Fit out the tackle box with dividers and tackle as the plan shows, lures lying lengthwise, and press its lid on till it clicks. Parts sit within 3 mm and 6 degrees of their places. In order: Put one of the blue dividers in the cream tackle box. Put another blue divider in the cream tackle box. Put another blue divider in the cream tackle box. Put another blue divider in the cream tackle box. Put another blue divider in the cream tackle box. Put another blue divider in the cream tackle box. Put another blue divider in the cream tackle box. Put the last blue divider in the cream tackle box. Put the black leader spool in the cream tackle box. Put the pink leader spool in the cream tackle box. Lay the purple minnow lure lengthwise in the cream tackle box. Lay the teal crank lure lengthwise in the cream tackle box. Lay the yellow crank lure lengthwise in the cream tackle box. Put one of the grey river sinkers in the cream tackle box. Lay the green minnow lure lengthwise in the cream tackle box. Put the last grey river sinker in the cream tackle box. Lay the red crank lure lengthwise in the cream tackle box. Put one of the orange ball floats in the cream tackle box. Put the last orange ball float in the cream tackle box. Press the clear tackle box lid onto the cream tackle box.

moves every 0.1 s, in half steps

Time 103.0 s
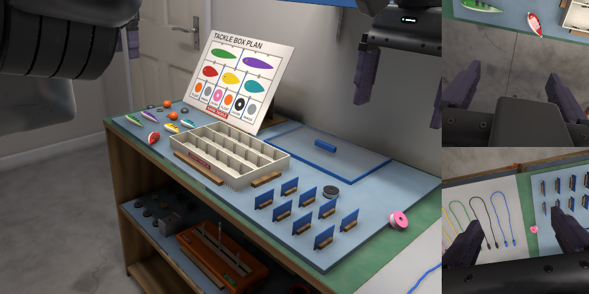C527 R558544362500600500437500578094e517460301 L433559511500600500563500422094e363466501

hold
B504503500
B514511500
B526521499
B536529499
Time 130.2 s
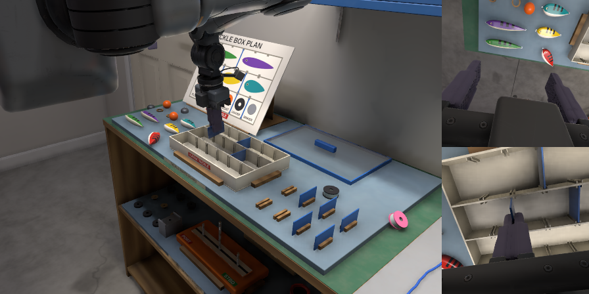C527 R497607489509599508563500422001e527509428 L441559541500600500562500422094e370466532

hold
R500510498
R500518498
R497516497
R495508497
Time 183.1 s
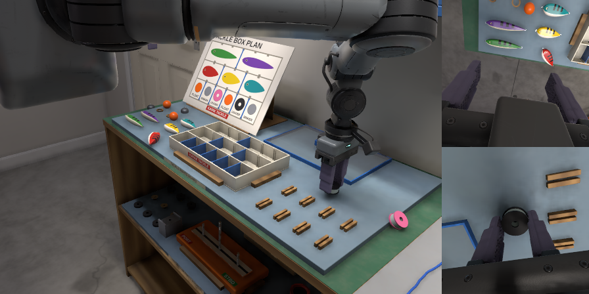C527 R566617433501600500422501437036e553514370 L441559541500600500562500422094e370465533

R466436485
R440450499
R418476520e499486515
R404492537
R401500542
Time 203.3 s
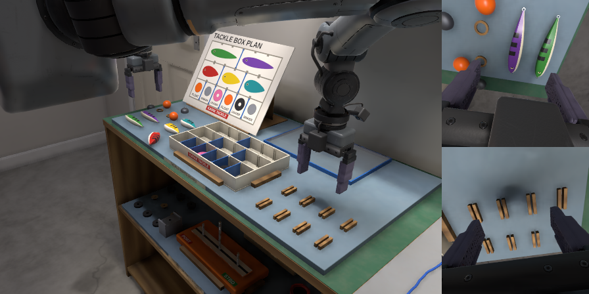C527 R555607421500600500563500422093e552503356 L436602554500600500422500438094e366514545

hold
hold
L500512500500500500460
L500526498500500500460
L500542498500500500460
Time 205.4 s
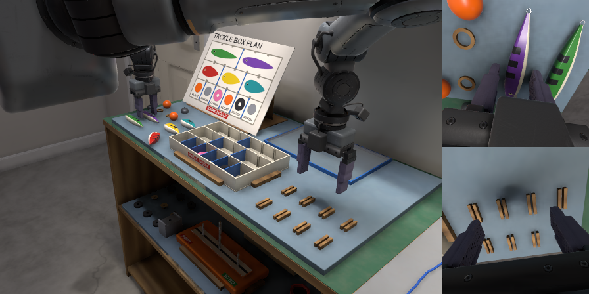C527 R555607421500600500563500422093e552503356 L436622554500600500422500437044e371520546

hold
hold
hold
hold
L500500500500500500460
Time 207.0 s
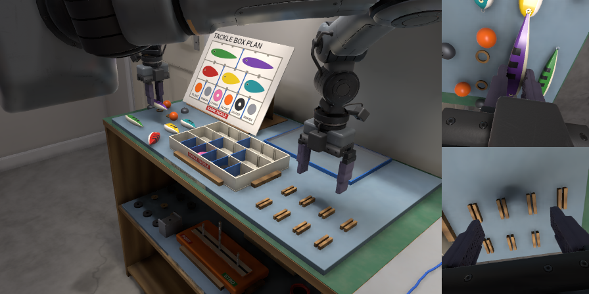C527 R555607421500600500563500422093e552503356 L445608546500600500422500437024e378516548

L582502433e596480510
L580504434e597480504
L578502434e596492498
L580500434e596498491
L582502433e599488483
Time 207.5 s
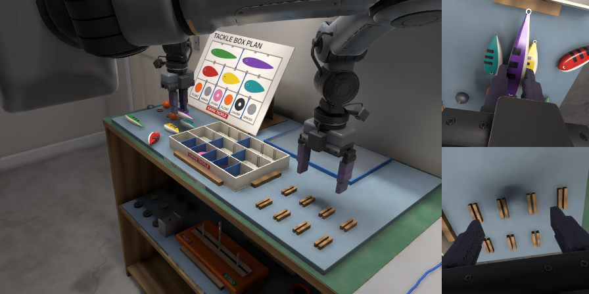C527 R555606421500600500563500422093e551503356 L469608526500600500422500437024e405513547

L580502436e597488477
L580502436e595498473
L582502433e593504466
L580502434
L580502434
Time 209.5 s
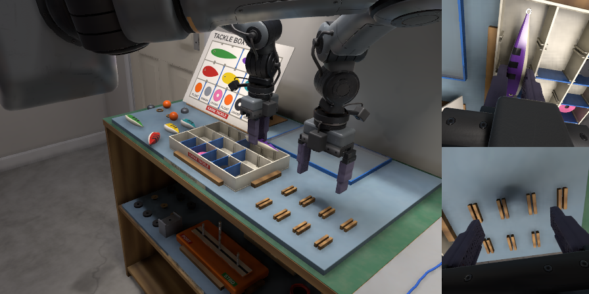C527 R555607421500600500563500422093e552502356 L526612478500600500422500437024e464515507

L500532498
L500538500
L500536500
L500530498500500500510
L500522500500500500506
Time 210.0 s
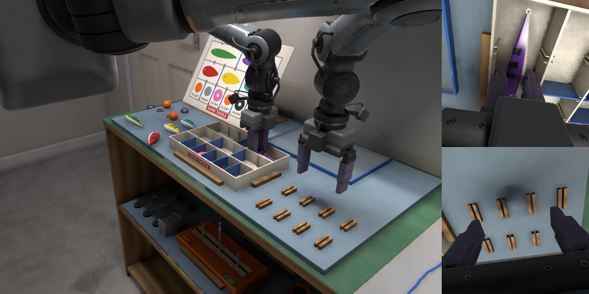C527 R555607421500600500563500422093e552502356 L526621478500600500422499437024e465520505

L500512502
hold
L500502500
hold
hold
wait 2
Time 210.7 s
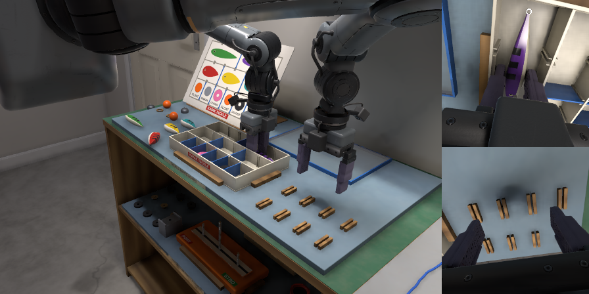C527 R555607421500600500563500422093e552502356 L526621478500600500422500437030e465521504

L500488500e502484502
L500474500
L500460500
L498454502
L490456510
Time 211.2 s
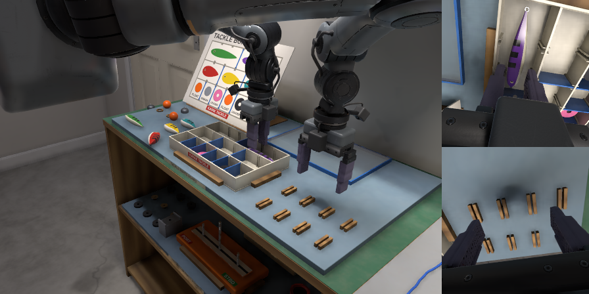C527 R555606421500600501563500422093e552503356 L526613478500600500422500437030e465516506

L478462523
L459478546
L440494564500500500522
L430500572
L430500574e433488570
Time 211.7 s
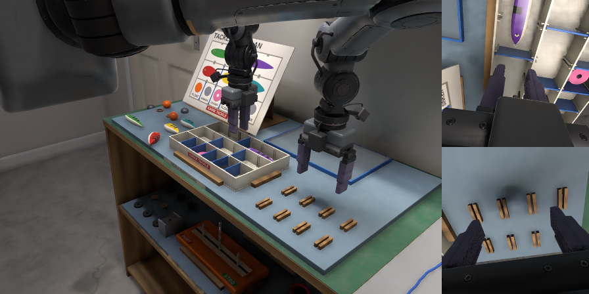C527 R555607421500600501563500422093e552503356 L512609494500600500422500437030e453512522

L430500574e430486564
L428500575e428486556
L428500575
L431500576
L430502574
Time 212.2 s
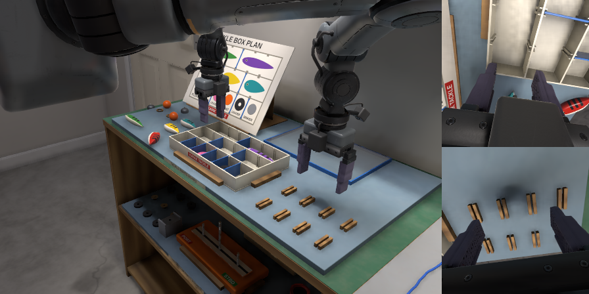C527 R555607421500600500563500422093e552503356 L492608515500600500422500437052e432509538

L428500575
L428500575
L430502574e423490525
L437508569
L445514559
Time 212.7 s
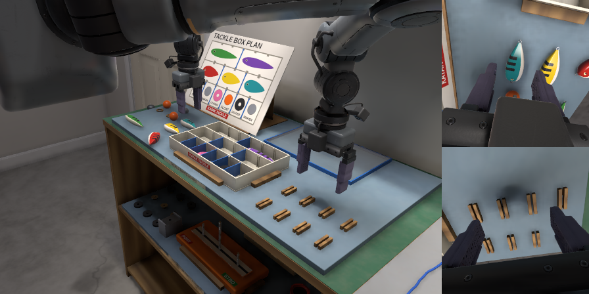C527 R555607421500600501563500422093e552503356 L474610535500600500422500437052e411507546

L463522537
L483526518
L497520505
L500512500
hold
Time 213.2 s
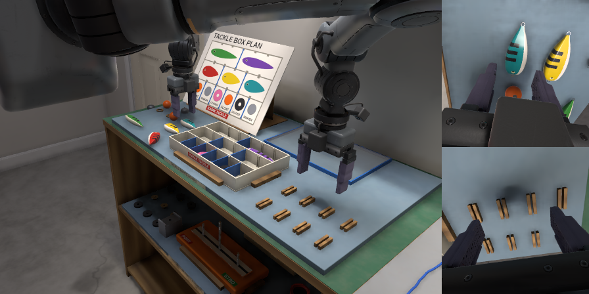C527 R555607421500600500563500422093e552503356 L470615538500600500422500437052e406510547

hold
hold
L500512502
L500526502500502500500
L500532500
L500530500500500500460
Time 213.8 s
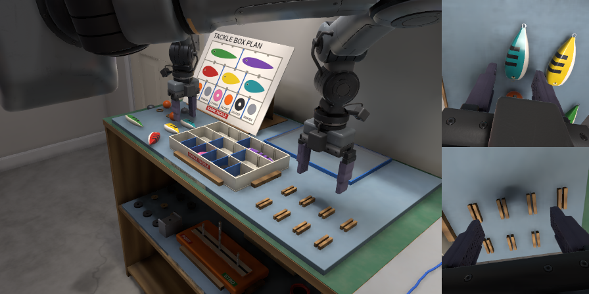C527 R555607421500600500563500422093e552503356 L470619539500600500421500438052e407512547

L500520500500500500460
L500510500500500500460
L500504500
L500502500500500500460
L500500500500500500490
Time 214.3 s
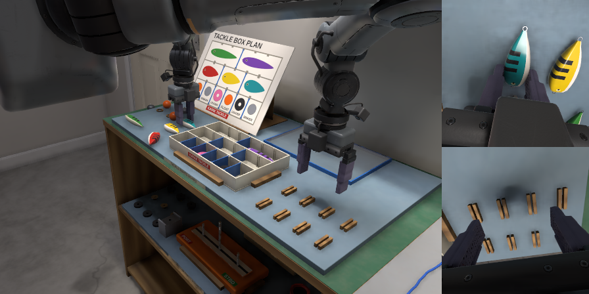C527 R555606421500600500563500422093e552503356 L470622539500600500422500438033e408514547

L500500500500500500490
L500500500500500500490
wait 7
L500486500
L500468500
Re500500498 L503444495e492466502
L509432486
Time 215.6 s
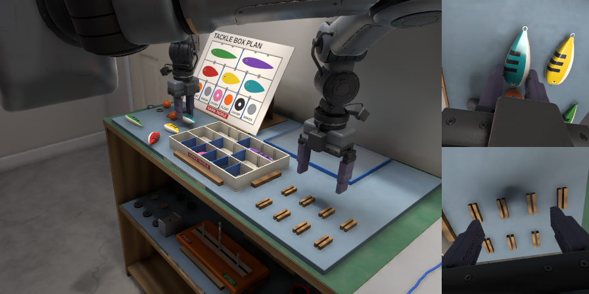C527 R555607421500600500563500422093e552503356 L470617539500600500422500438032e407510547

L528446459
L544472431
L555492414
L558500410e580502474
L558504408e582502470
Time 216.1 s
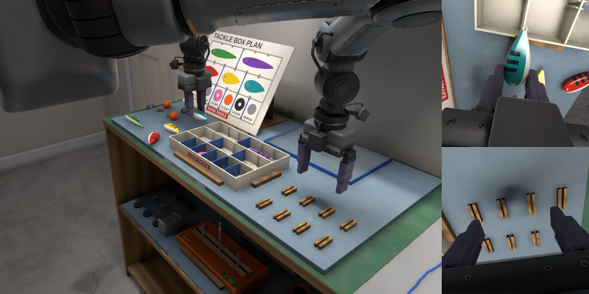C527 R555606421500600500563500422093e552503356 L482608520500600500422500438032e420507543

L558504408e579508467
L558504408e579512460
L558502410e579510456
L560502409e577510451
L560504409e576510445
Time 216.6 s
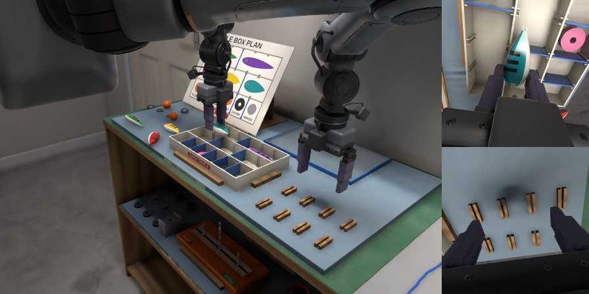C527 R556606421500600500563500422093e552502356 L498608494500600500422500438032e442510531

L556504408500498500500e573514439
L558500410e571498431
L555502414e567486424
L549502422e556496427
L539502443e538506449
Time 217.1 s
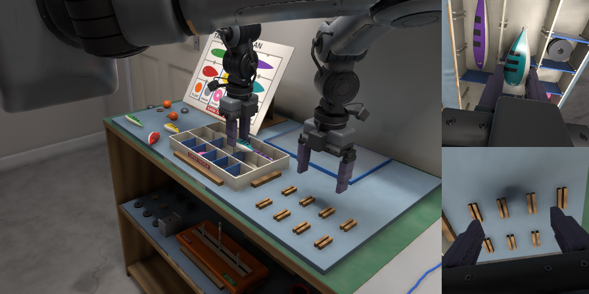C527 R555606421500600500563500422093e552502356 L513609470499600500422499437032e461510512

L525502464e524502468
L512500481e513498483
L506500490e507500492
L503500495e502506498
Le502502502
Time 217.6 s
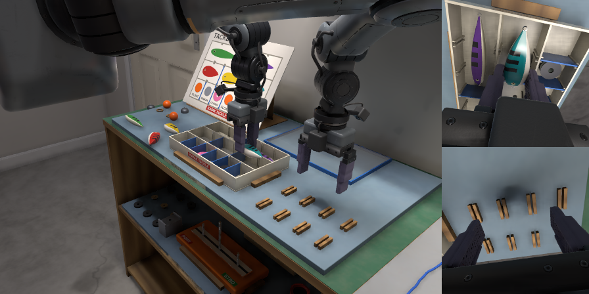C527 R555607421500600500563500422093e552503356 L517610464500600500422500437032e465511506

hold
hold
L498514500
L498524500
L498532500
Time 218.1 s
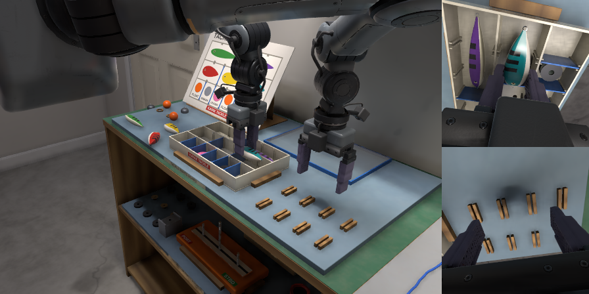C527 R555607421500600500563500422093e552502356 L517612464500600500422499437032e465512506

L500534502
L500534500
L500530500500500500510
L500520500500500500505
L500512500
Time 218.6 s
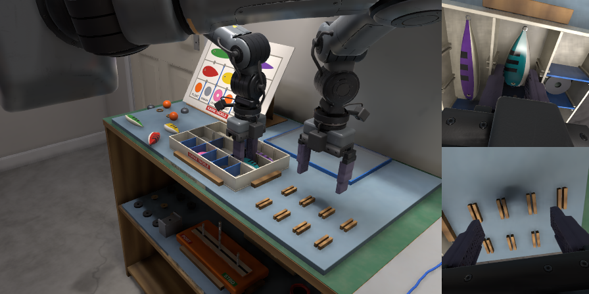C527 R555607421500600500563500422093e552502356 L517620464499600500422499437032e465518505

hold
hold
hold
hold
hold
L500486500
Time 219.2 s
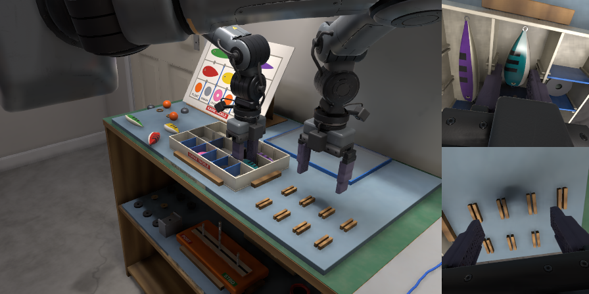C527 R555607421500600500563500422093e552502356 L517621464499600500422499437037e465518505

L500472500
L500460500
L497454503
Re500500500 L487458515e487466523
L470470533500500500515
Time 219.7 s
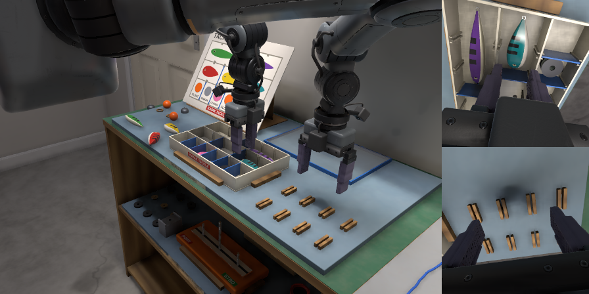C527 R556607421500600500563500422093e552502356 L515610467500600500422500437037e464511508

L450484554
L435494569
L427500577
L427500577e427486571
L426500575e426484563
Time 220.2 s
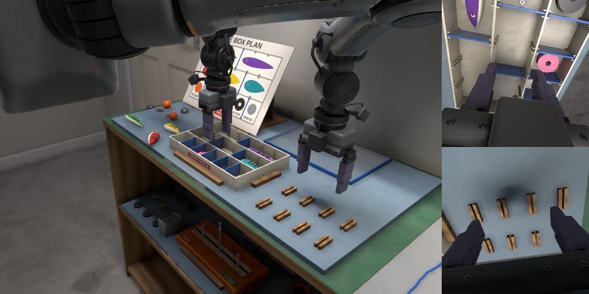C527 R555607421500600501563500422093e551503356 L496608486500600500422500437052e448508527

R500500500 L427500577e422486558
L427502577
L429502577
L429500577
L427500577
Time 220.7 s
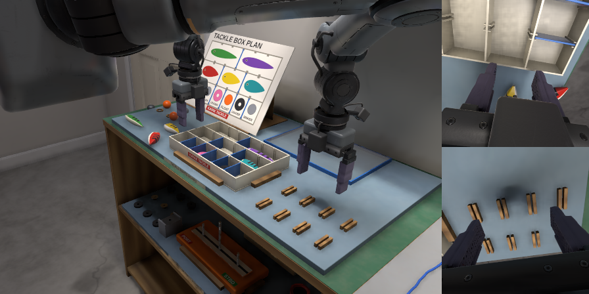C527 R555607421500600501563500422093e552502356 L477608508500600500422500437052e424505542

L427500577e404490531
L429502577
L434506572
L440514562
L461522539
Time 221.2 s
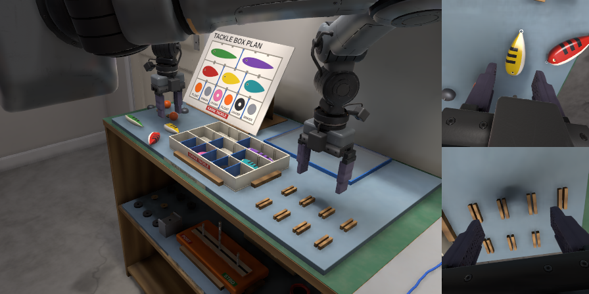C527 R555607421500600501563500422093e552502356 L459611527500600500422500437052e399505548

L483526518
L495522505
L498514502
hold
hold
hold
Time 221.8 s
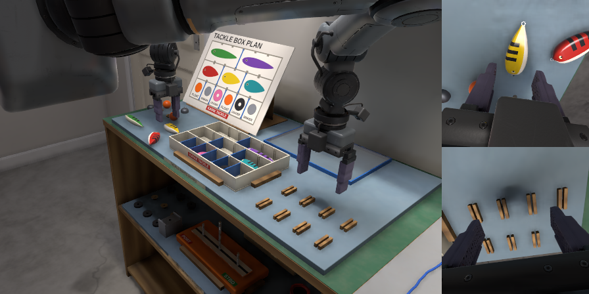C527 R555607421500600500563500422093e552502356 L457615529500600500422500437052e397508548

L502512500
L502526500
L500530500
L500528500500502500460
L500520500500502500460
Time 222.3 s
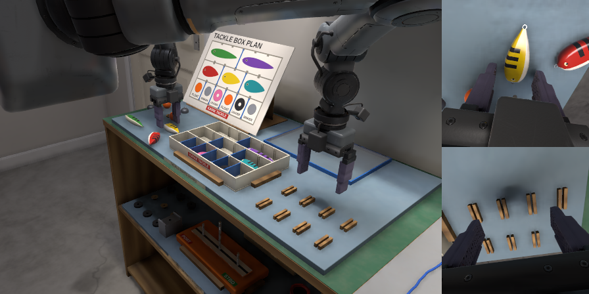C527 R555607421500600500563500422093e552502356 L458621528500600500422499438052e399511548

L502512500500500500460
hold
L500500500500500500460
hold
hold
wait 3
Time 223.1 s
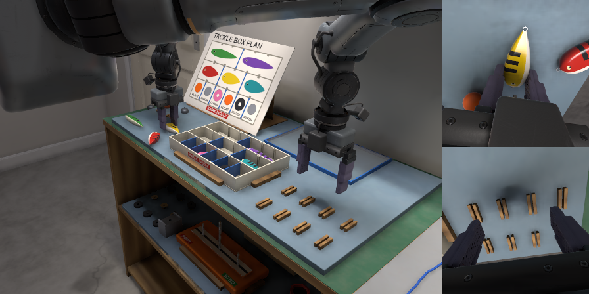C527 R555607421500600500563500422093e552502356 L458622528500600500422500438032e400512548

L500486500
L500468500
L503446497
L512432487
L534446466
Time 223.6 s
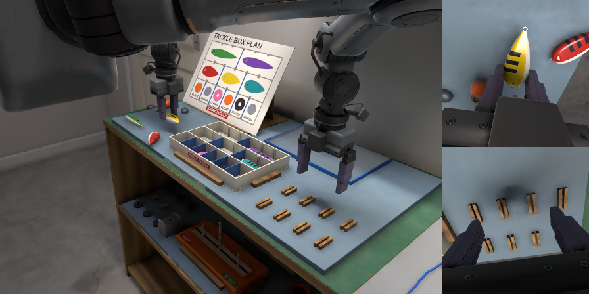C527 R555607421500600500563500422093e552502356 L459611527500600500422500438032e398507548

L557474443
L573492429e593494484
L576502424e601496476
L576504424
L575504422
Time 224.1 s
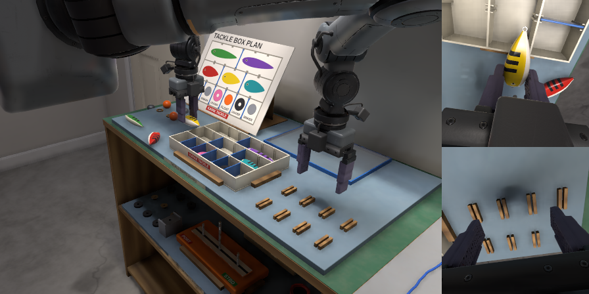C527 R555607421500600500563500422093e552502356 L477608509499600500422499438032e422506543

L573504423
L574504425
L571504429500498498500e581506448
L564504435
L549502451
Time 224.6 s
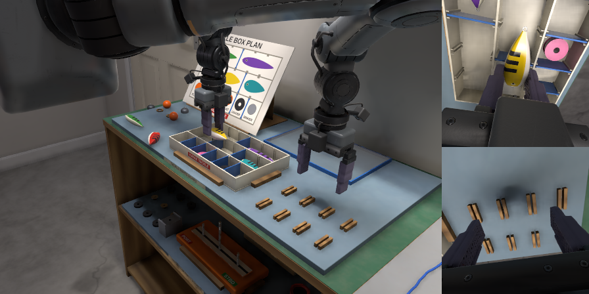C527 R555607421500600500563500422093e551503356 L497609488500600500422500437032e445509529

L532500469
L517500484
L509502492
hold
hold
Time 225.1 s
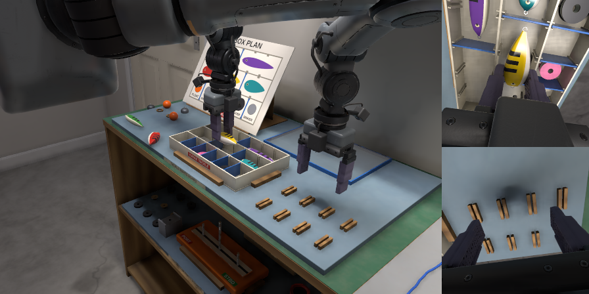C527 R555607421500600500563500422093e551503356 L502610483500600500422500437032e450510525

hold
L498510500
L498522500
L500532500
L500536500
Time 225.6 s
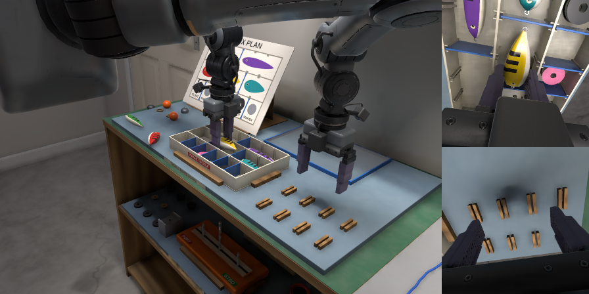C527 R555607421500600500563500422093e551503356 L501614483500600500422500437032e450513525

L500536500
L500532500500500500510
L500522500500500500505
L500510500
L500504500
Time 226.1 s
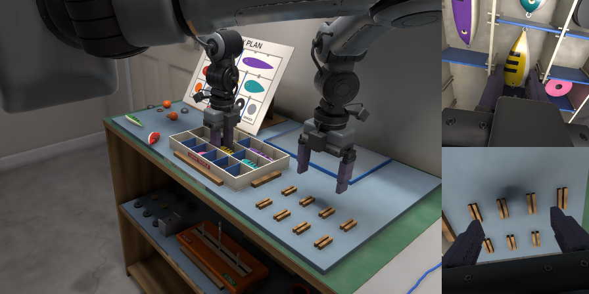C527 R555607421500600500563500422093e551503356 L501621483500600500422500437038e451517524

hold
hold
hold
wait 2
L500486500
L500470500
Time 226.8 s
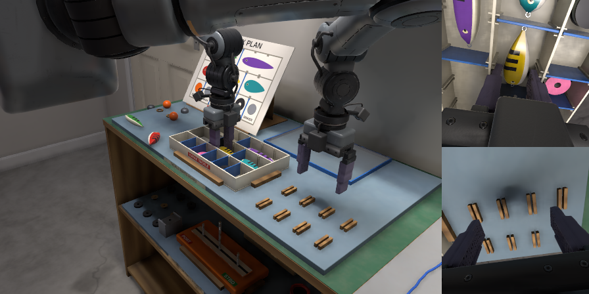C527 R555607421500600500563500422093e551503356 L501619483500600500422500437037e451517524

L500458502e497468505
L499452504
L492458520
L483470543500500500511
L471484572
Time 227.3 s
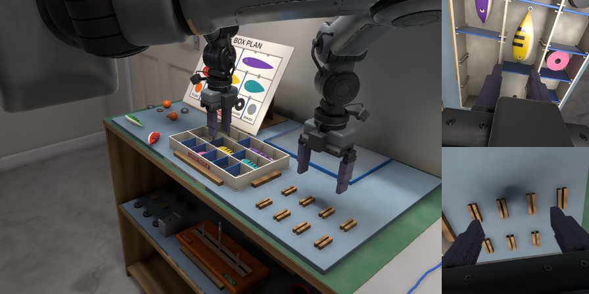C527 R556607421500600500563500422093e552503356 L500609488500600500422500437037e446509528

L461494592
L458500599e434488543
L458500601e433484539
L458500601
L459500603
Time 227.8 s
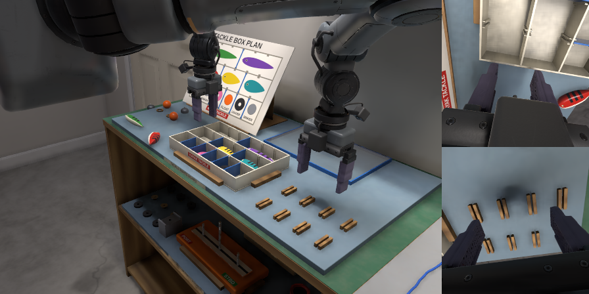C527 R555607421500600501563500422093e552502356 L488609518500600500422500437048e428506540

L459500603
L458500601
L458502601e450492515
L458500601
L458498601
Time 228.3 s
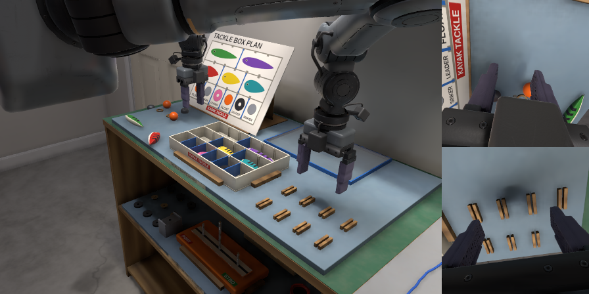C527 R555607421500600500563500422093e552502356 L476608546500600499422500437048e412505546

L458502599
L461508594
L465514585
L477524554
L489530525
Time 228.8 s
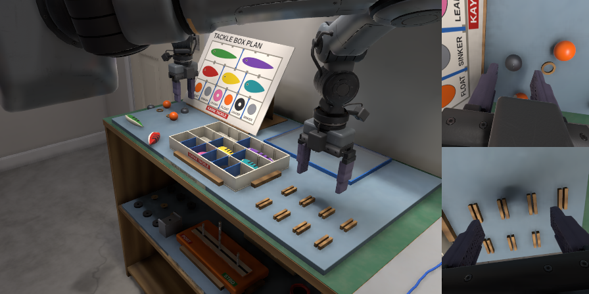C527 R555607421500600501563500422093e552502356 L468613567500600499422500437048e406507547

L497524507
L500512502
L500504500
L500502500e504492499
Le504492499
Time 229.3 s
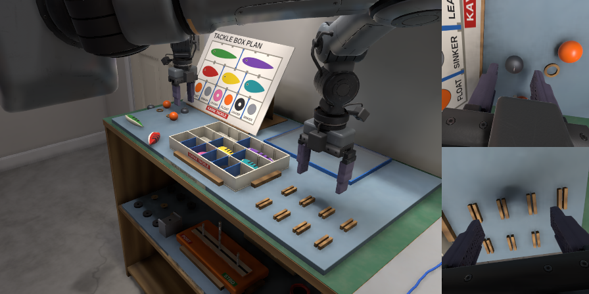C527 R555607421500600500563500422093e552502356 L467615568500600500422500437048e407508547

hold
L500502498
L500514500
L500526502
L502530502
